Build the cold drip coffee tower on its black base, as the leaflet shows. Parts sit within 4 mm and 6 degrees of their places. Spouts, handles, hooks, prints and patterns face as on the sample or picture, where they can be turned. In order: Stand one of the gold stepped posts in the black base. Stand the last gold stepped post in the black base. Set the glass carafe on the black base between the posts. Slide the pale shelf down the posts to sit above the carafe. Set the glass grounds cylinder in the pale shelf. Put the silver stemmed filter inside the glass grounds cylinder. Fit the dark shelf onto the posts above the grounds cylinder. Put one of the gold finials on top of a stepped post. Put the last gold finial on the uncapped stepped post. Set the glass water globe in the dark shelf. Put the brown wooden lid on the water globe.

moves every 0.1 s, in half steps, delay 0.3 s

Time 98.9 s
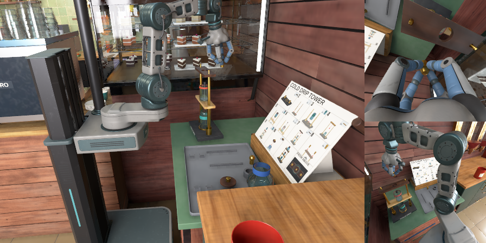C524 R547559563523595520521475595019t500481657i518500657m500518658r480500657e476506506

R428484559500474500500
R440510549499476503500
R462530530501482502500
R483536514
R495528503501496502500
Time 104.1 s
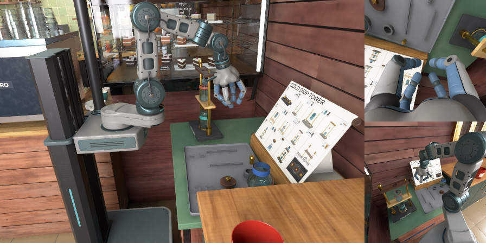C524 R552596506527596505538485591034t500474658i526500658m500526658r473500658e470505487

R540590441496512497500
R539592444496512497500
R534590451498512497500
R528584457498510497500
R518566474498506497500
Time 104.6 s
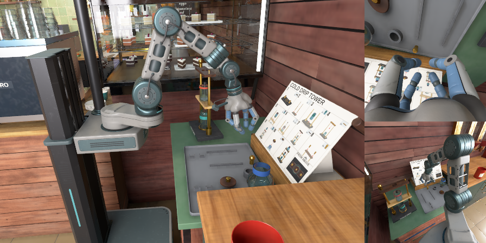C524 R562617491528596500547486587034t500474658i526500658m500526658r473500658e489510486

R510546490499504498500
R504522500
hold
R499500503
hold
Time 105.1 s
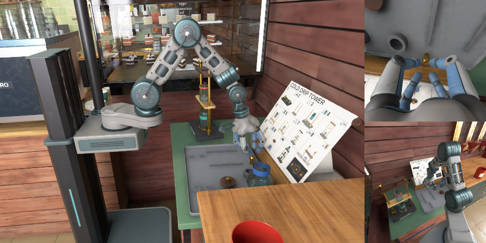C524 R569638480529596496554487583034t500474658i526500658m500526658r473500658e505519483

hold
hold
R500516500
R502532499
R503538501
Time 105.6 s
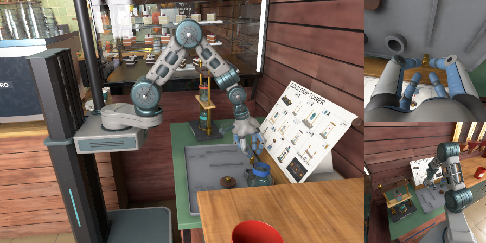C524 R569639481529596496554487583034t500474658i526500658m500526658r473500658e506520484

R500532500
R498518501
hold
hold
Rt500505500i495500500m500494500r505500500
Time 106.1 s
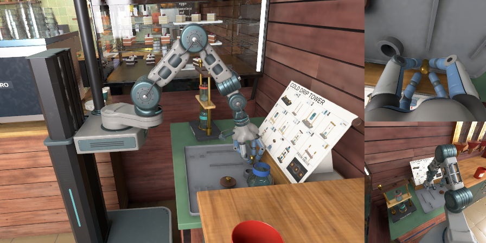C524 R569646481529596496554487583034t500474658i526500658m500526658r473500658e510524484

hold
Rt500505500i495500500m500494500r505500500
Rt500505500i495500500m500494500r505500500
Rt500506500i495500500m500494500r505500500
Rt500500499i495500500m500498500r501500500
Rt500503498i497500498m500495497r504500498
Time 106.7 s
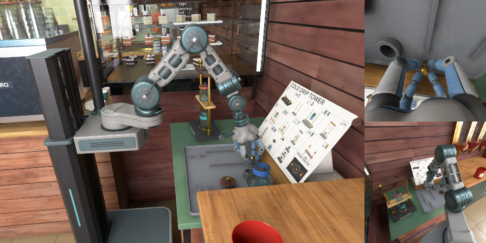C524 R569647481529596496554487583023t500479658i522500658m500521658r478500658e510524484

Rt500507496i492500495m500489494r510500495
Rt500511496i487500493m500484492r515500493
Rt500509497i489500495m500487494r512500495
R500496500t500508497
R498482501
R495462507500498500500
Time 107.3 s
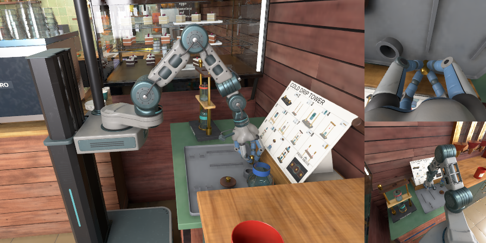C524 R569647481529596496554487583019t500480657i519500657m500519658r480500658e510524484

R487436521500494500500
R479416537500492500500m500487494r512500494
R473406545500490500500t500510495i488500494m500485493r514500493
R468404550500488500500t500511495i486500493m500484492r515500492
R468404553500486500500i485500493m500483492r516500492
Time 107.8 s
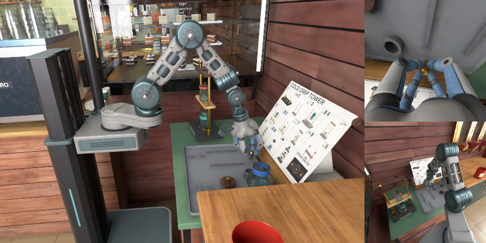C524 R568639483529596497553487584019t500481658i518500657m500519658r480500658e505519484

R468404554500484500500
R468404554499482503500
R468404553499482503500
R468402554501480502500
R468402554500480500500
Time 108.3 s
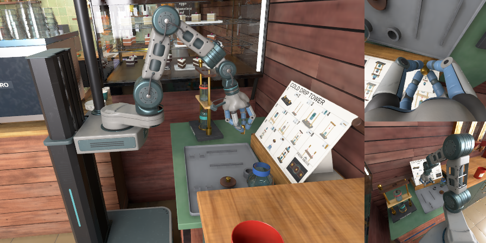C524 R560614496531595500543487589018t500481658i518500657m500518658r480500657e484508488

R469402552500478500500
R471402551501476502500e458498487
R472400548501474502500
R472400548500474500500
R469400552500472500500
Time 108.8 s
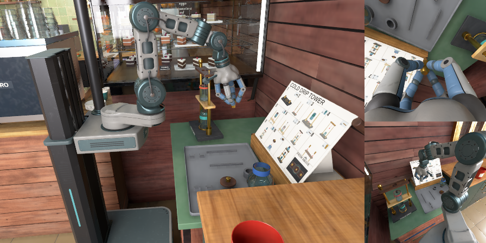C524 R551589510530595505526487596018t500481658i518500657m500518658r480500657e466505488

R470402553500470500500
R468406554498470501500
R463414562497468499500
R455430575497466499500
R450452583497466499500
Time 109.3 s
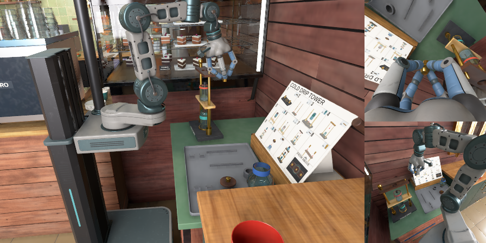C524 R543563523528595512502487599018t500481658i518500657m500518658r480500657e459505486

R457488575498468501500
R464522559500472500500
R481536531501482502500
R491534512
R499522503503498501500
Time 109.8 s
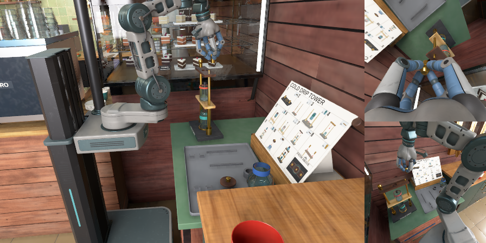C524 R532549541524596517473490596018t500481658i518500657m500518658r480500657e459506490

hold
R501500497
R500500500
hold
hold
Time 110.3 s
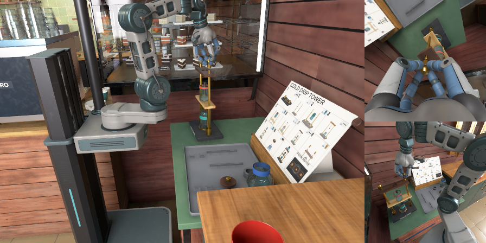C524 R529555545522596520466489593018t500481658i518500657m500518658r480500657e459506488

R499504498
R501510497
R501518497
R501524497
R500524500
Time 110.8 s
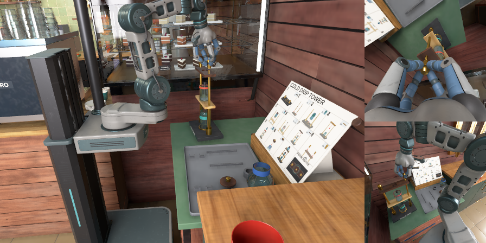C524 R529556545522595520466489593018t500481658i518500657m500518658r480500657e459506488

R498522501
R498514501
hold
hold
hold
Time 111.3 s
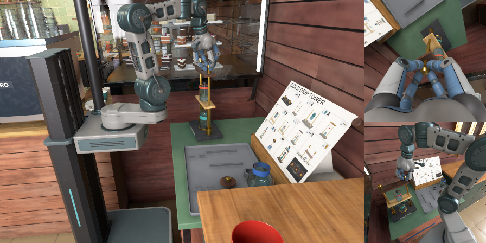C524 R529562545522595520466489593018t500481658i518500657m500518658r480500657e459506487

Rt500507497i490500495m500489495r510500495
R500498500t500502499i498500499m500497499r502500499
R500496500t500498500i502500500m500502500r498500500
R500492500t500496500i504500500m500504500r497500500
R500480500t500494500i506500500m500508500r494500500
R498468497498502501500t500482500i518500500m500519499r482500500
R483464482497510504500t500480500i521500500m500521499r480500500
R471470461498518505500m500516499
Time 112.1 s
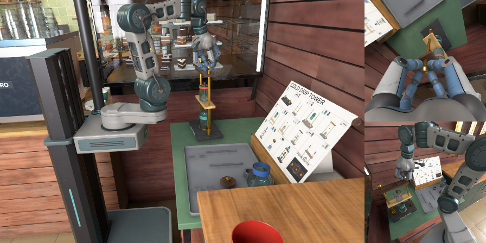C524 R529562545522595520466489593023t500479658i521500658m500521658r478500658e459506487

R474488430498526508500
R490510405496530509500
R510530396494532510500
R522540396494532510500
R531546400495532512500
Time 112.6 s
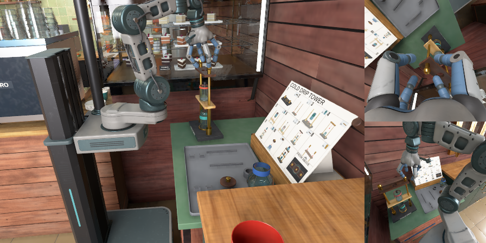C524 R524555534521597515480489597066t500457658i542500658m500543657r457500658e455507484

R536550400497532511500e516492491
R539552402498530508500
R540552404499526507500
R540554407499524507500
R540554407499524507500
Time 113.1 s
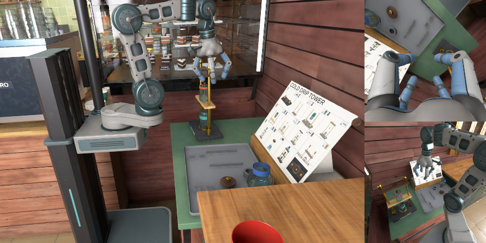C524 R531567507514599507510492599067t500457658i543500658m500543657r457500658e453506481

R539554405498524508500
R540554407497522506500
R540554407497520504500
R540554407497518504500
R540554407497518504500
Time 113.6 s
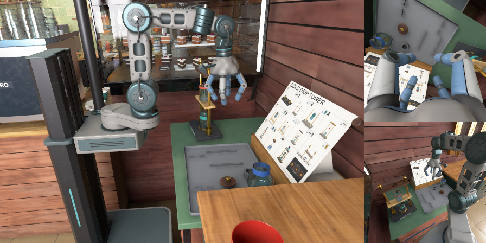C524 R541581482507600504532494595067t500457658i543500658m500543657r457500658e464505479

R542556408497516504500
R542556408497514502500
R541558409497512502500
R540560411497510502500
R541562413497510502500
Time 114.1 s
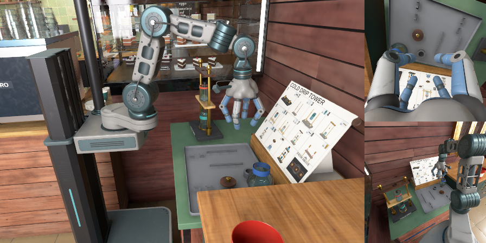C524 R552596458503600502547497588067t500457658i543500658m500543657r457500658e481509471

R537562418498510501500
R532560430498506501500
R523550455497504499500
R514538481
R507518496
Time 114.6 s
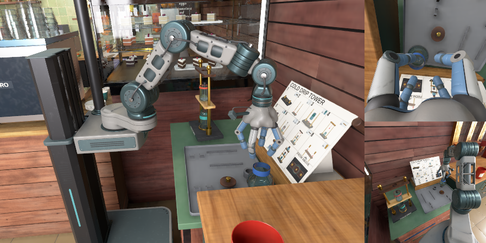C524 R561612435500600501555499583067t500457658i543500658m500543657r457500658e497520460

hold
R501500502
hold
hold
R500514500
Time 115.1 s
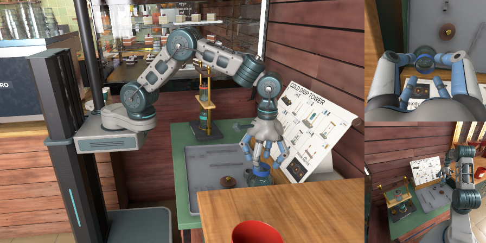C524 R563618430500600500556500583067t500457658i543500658m500543657r457500658e502525456

R500530500
R500536500
R500530500
R500518500
hold
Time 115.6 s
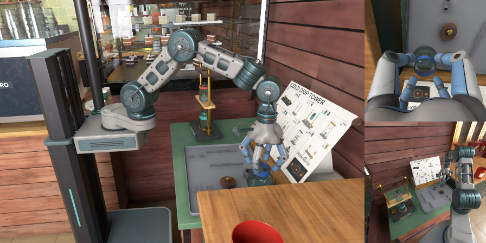C524 R564623430500600500556500583067t500457658i543500658m500543657r457500658e503526456

R501500502
hold
hold
hold
Rt500506500i495500500m500495500r506500500
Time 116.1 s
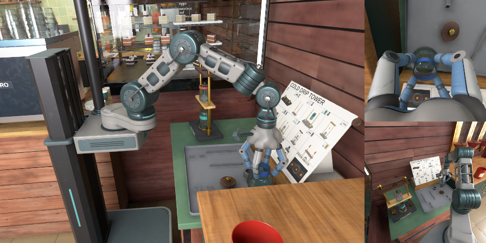C524 R564626430500600500556500583067t500457658i543500658m500543657r457500658e505528455

hold
Rt500506500i495500500m500495500
Rt500506500i495500500m500495500r506500500
Rt500506500i495500500m500495500r506500500
Rt500500499i495500500m500495500r506500500
R500500500t500503499i498500500m500499500r503500499
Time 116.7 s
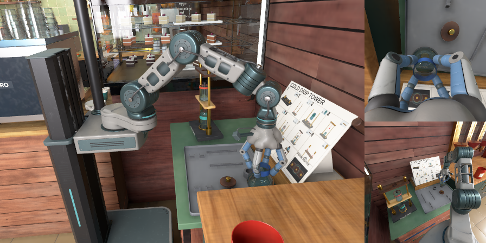C524 R564626430500600500556500583056t500463658i538500657m500538657r462500658e505528455

Rt500511496i486500495m500487495r515500494
Rt500520493i474500489m500475489r527500488
Rt500524490i466500484m500466484r534500483
R500496500i467500484m500467484
R500482500
R499462503
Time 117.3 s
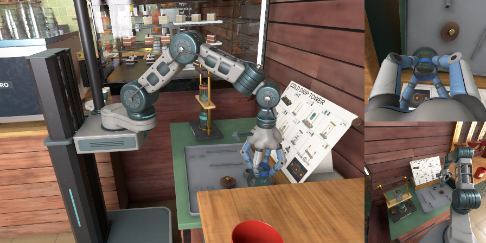C524 R564626430500600500556500583049t500466657i535500657m500535657r466500657e505528455

R492442518
R483430539
R477424561
R472424573
R469426579
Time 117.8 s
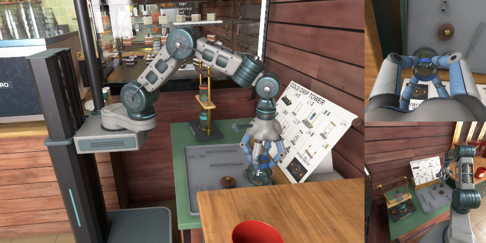C524 R563617433501600500556500583049t500467657i534500657m500535657r466500657e502524457

R465428581
R464430584
R465432586e448474534
R465434586
R464434584
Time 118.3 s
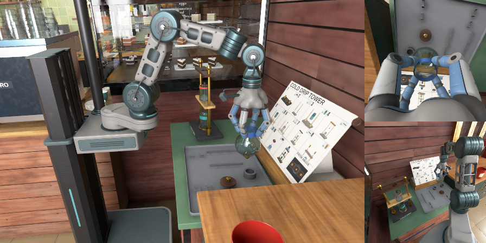C524 R555598452501600499556500583049t500467657i534500657m500535657r466500657e489512469

R465434586
R465434588
R464436587
R464436587
R465436588
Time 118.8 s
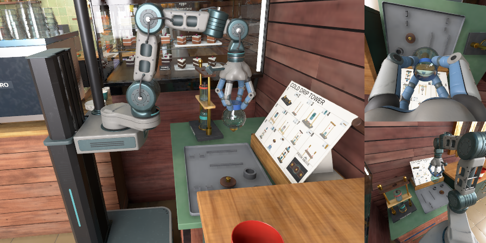C524 R546582472501600500556500583049t500467657i534500657m500535657r466500657e475506478

R465436588
R464436587
R464436587
R461436586
R461434586
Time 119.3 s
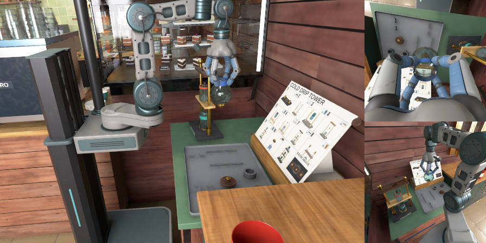C524 R536564497501600500556500583049t500467657i534500657m500535657r466500657e465505485

R461434586
R462438588
R462438588
R464440591
R471448596
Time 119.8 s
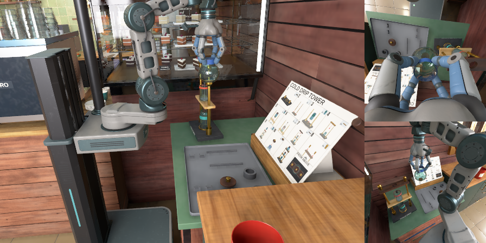C524 R526549517501600500556500583049t500467657i534500657m500535657r466500657e462505491

R481460602
R499478606
R517496605
R531514597
R536526581
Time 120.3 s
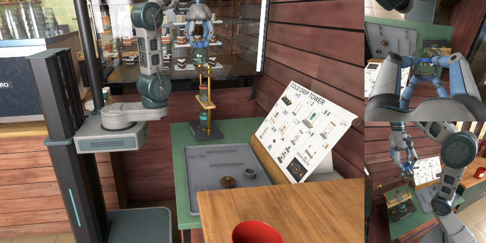C524 R518535541501600500556500583049t500467657i534500657m500535657r466500657e468505503

R529530552
R521526525
R510514506
R502504499
hold
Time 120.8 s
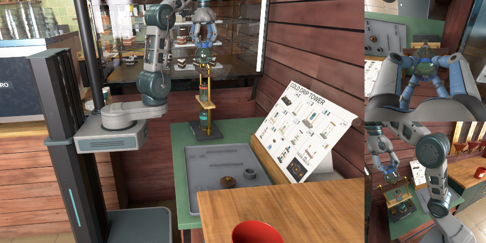C524 R525539564500600500556500583049t500467657i534500657m500535657r466500657e478507520

hold
hold
R499502498
R499506498
R498516497
R499524498
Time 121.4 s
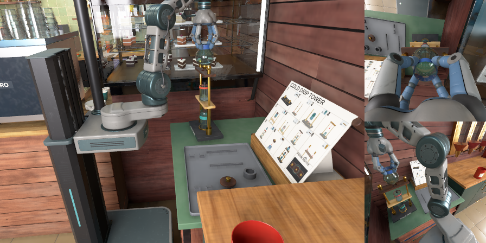C524 R526541565500600500556500583049t500467657i534500657m500535657r466500657e479507520

R499526498
R500524500
R499516498
hold
hold
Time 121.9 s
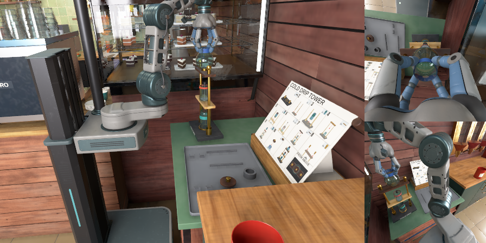C524 R526546565500600500556500583049t500467657i534500657m500535657r466500657e477506518

hold
Rt500517494i475500489m500475489r526500489
R500498500t500506498i491500497m500491497r509500497
R501496502t500499500i501500500m500501500r499500500
Rt500497500i503500500m500503500r497500500
R500496500t500495500i505500500m500505500r495500500
R499492498t500492500i508500500m500508500r492500500
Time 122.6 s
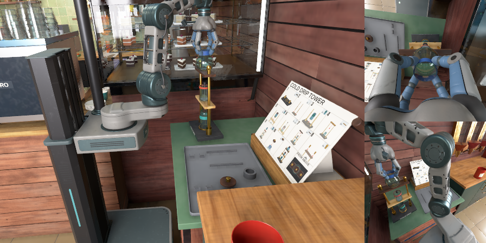C524 R526548565500600500556500583050t500466657i535500657m500535657r466500657e477506517

R499482498i506500500m500505500r494500500
R498472497t500497500i503500500
R489464476r499500500
R482464451
R486476418
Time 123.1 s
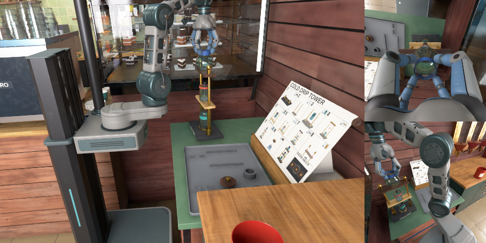C524 R526545565500600500556500583066t500458658i542500658m500543657r458500658e477506518

R498496398
R510518391
R515536395
R514554405
R513568413e471500440
